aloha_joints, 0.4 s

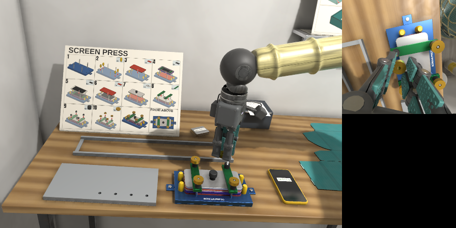R joints 109 53 66 119 -83 -78 -150, 643 -217 108, 0 0 -100, -54 84 0, 21. Torso joints 640. Base. Camera 172 249 533, 76 -47 -46, -49 -87 7
[1.911, 0.925, 1.158, 2.072, -1.453, -1.356, -2.618, 0.19, 0.640, 0.000, 0.000, 0.000]

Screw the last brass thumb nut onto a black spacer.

[1.913, 0.957, 1.148, 2.087, -1.467, -1.363, -2.665, 0.14, 0.641, 0.000, 0.000, -0.001]
